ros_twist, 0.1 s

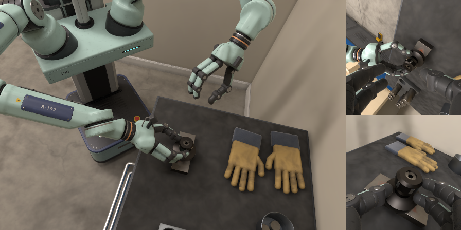R 727 42 73, 44 74 -50, 90 -38 24, 44, tips 0 -31 177, 15 42 178, -15 30 178. L 664 166 208, 21 -68 -71, 31 73 -61, 60, tips 0 42 177, 15 -41 178, -15 -41 178. Camera 978 -207 816, -41 34 -85, 53 85 8

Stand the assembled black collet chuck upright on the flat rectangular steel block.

right_twist: {linear: {x: -0.122, y: -0.172, z: 0.069}, angular: {x: 0.00, y: 0.00, z: 0.00}}
right_gripper: {position: 0.064}
right_thumb: {thumb_x: 0.000, thumb_y: -0.036, thumb_z: 0.000}
right_index: {index_x: 0.000, index_y: 0.050, index_z: -0.004}
right_middle: {middle_x: 0.000, middle_y: 0.033, middle_z: 0.000}
left_twist: {linear: {x: 0.000, y: 0.000, z: 0.000}, angular: {x: 0.00, y: 0.00, z: 0.00}}
left_gripper: {position: 0.060}
left_thumb: {thumb_x: 0.000, thumb_y: 0.000, thumb_z: 0.000}
left_index: {index_x: 0.000, index_y: 0.000, index_z: 0.000}
left_middle: {middle_x: 0.000, middle_y: 0.000, middle_z: 0.000}
